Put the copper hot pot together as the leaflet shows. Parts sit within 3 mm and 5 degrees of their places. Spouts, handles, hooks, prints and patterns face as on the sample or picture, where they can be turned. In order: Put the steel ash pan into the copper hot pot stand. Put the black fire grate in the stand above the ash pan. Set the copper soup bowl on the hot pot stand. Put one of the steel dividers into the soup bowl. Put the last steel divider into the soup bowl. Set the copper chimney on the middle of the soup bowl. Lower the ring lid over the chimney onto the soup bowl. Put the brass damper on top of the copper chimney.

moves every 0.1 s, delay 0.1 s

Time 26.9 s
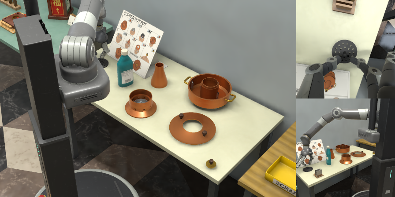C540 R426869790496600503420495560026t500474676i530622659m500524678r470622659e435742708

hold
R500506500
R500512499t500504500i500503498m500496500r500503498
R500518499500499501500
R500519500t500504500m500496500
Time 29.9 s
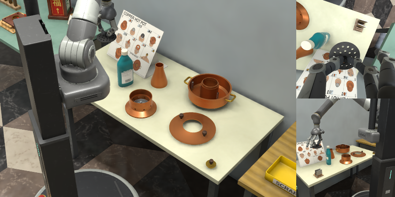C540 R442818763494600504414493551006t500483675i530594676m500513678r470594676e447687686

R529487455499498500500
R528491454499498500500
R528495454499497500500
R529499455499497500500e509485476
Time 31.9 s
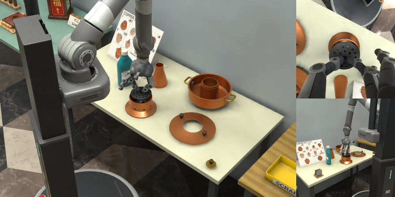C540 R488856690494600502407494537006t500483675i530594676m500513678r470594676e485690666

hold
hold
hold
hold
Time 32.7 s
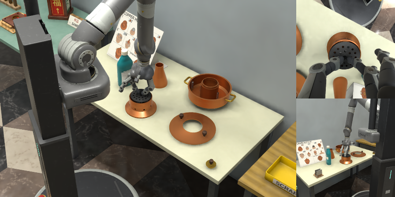C540 R488860690492600504408491537006t500483675i530594676m500513678r470594676e489694666

R499513500
R500514500
R500511499
R500506500
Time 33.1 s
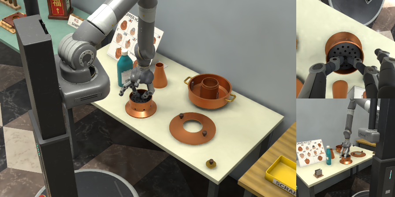C540 R488866690492600504407491537006t500483675i530594676m500513678r470594676e491699669

R500502500
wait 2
R500500500t500507498m500490496
Rt500501500m500499500
R500499500t500498500m500501500
Rt500497500m500503500
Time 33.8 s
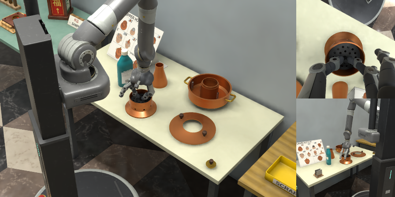C540 R488867690492600504407491537008t500483675i530594676m500514678r470594676e491701670

Rt500496499m500503499
Rt500495500i500509496m500506500r500509496
R500496500i500519490r500519490
R501490500t500496501i500520489m500506501r500520489
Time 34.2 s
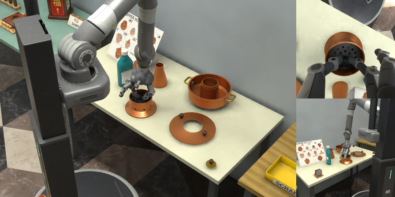C540 R488867690492600504407491537015t500479675i530596676m500517678r470596676e491701669

R505482501t500489500i500516489m500512500r500516489
R511476502500499500500t500481500i500512491m500519500r500512491
R525476505500498500500t500475500i500509492m500525500r500509492
R539480509500498500500t500472500i500507494m500527500r500507494e511492477
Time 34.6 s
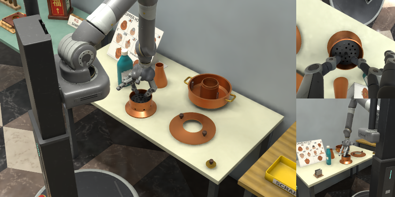C540 R490860691493600504407491536036t500470676i530617663m500529678r470617663e491695665

R548484510499497500500t500470500m500528500e514499480
R551487511499495499500t500476500m500522500
R552489511499495498500i500503497r500503497
R551490512500495499500m500506499
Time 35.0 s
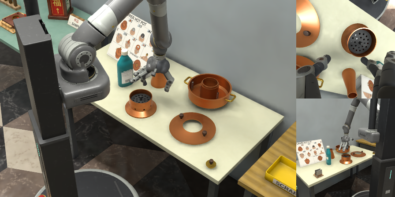C540 R510852695493600503405492531100t500438676i530621661m500561679r470621661e496693655

R551491512500495499500
R553492511499495498500i500503497r500503497
R552492512499495498500
R551493512500495498500i500503497r500503497
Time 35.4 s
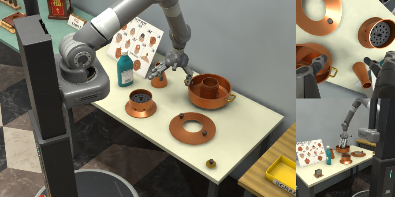C540 R533848700494600501403494524112t500432676i530619662m500567678r470619662e503699651

R552494511500495498500t500499500i500503497r500503497
R552495511500495498500i500503497r500503497
R552497512500496498500i500503497r500503497
R550500511500496498500
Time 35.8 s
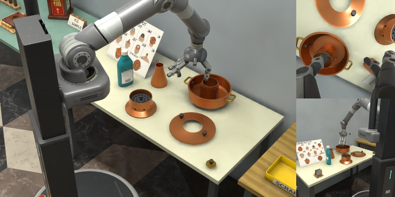C540 R556845705496600500401496516113t500431676i530617664m500567678r470617664e509710650

R543504510i500505496r500505496
R535508508500499498500i500506495r500506495
R521511505
R508512502i500505496r500505496
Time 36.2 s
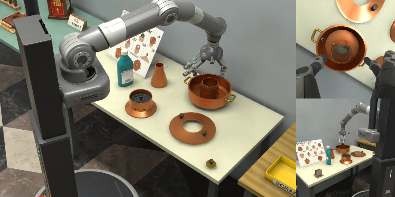C540 R575846709497600500401497512113t500431676i530618663m500567678r470618663e513727654

R502507501i500505496r500505496
Ri500505496r500505496
Ri500503497r500503497
R500500500
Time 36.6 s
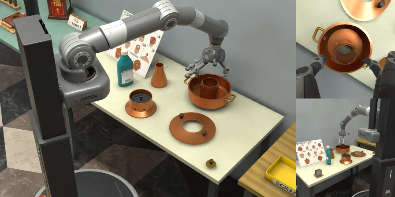C540 R578850710498600500401498512113t500431676i530622659m500567678r470622659e514731655

R500501500r500502498
R500505500
R500510500
R499517499
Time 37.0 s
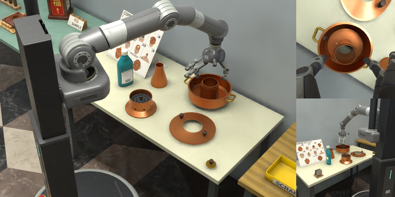C540 R578850710498600500401498512113t500431676i530624657m500567678r470624657e514732655

R499522499
R500521500
R501518500t500504500m500495500
R501513500t500512500m500487500
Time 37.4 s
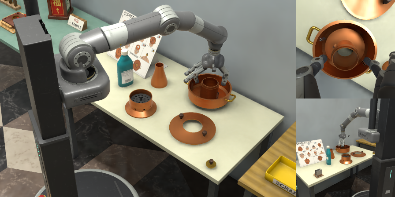C540 R577859710498600500401498512113t500431676i530624657m500567678r470625657e514738656

R500509500
R500504500m500487500
Rt500505500m500495500
Rt500501500m500500501
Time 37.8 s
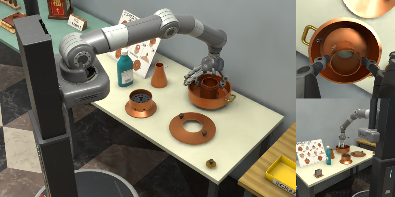C540 R577863710498600500401498512091t500441676i530624657m500555678r470625657e514742656

Ri500498502m500488500r500497502
Rt500509500i500493506m500475497r500493506
Rt500516499m500465494r500493506
Rt500518500i500492506m500470495r500492506
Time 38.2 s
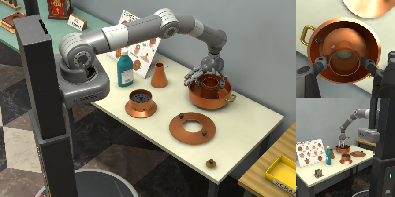C540 R577863710498600500401498512088t500440676i530621660m500551678r470621660e514742656

Rt500524498i500492506m500467493r500492506
Rt500523498i500492506m500468494r500492506
R500499500t500522498i500492505m500469494r500492505
R500496500t500520499i500492505r500492505
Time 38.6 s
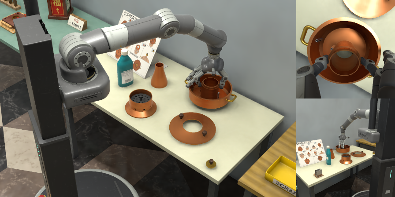C540 R578863710499600500401499512087t500441676i530612667m500550678r470612667e514742656

R500492500i500492505m500470495r500492505
R499484500t500519499i500492505r500492505
R497477499i500492504r500492504
R488469497
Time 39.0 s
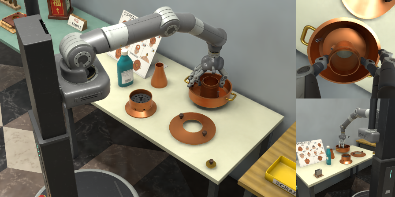C540 R577860710498600500401498512087t500441676i530602673m500551678r470602673e514739656

R477469495500499500500
R466471494500498500500t500520499i500496501r500496502
R457475491500498500500
R453478490500498500500
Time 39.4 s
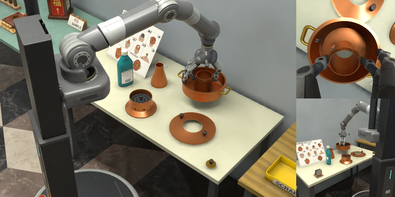C540 R565849707499600500400499510087t500440676i530596675m500551678r470597675e512721653

R451481489500497501500t500523498m500467493e483458496
R450484489m500466493
R450485489499498501500
R449486489499497501500
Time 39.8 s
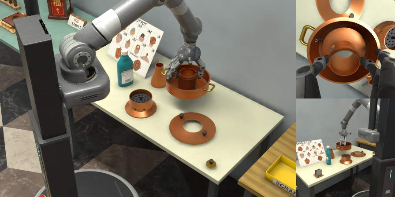C540 R544842702499600501400499507087t500440676i530594676m500550678r470595676e505701650

R449488489500497501500
R449489489500497501500
R450490489499497501500
R450491490499497500500
